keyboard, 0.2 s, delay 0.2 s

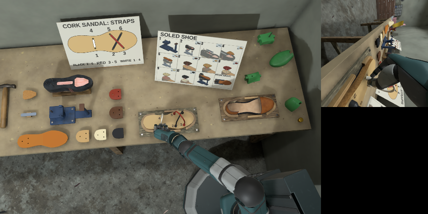R 12 1420 316, 3 71 70, -100 0 4, 0, tips 15 37 125, 16 57 126, 6 43 74. Base. Camera 1482, 0 96 28, 100 0 0

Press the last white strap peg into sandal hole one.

> thumb -2 -7 4 index -2 8 4 middle 0 0 -2
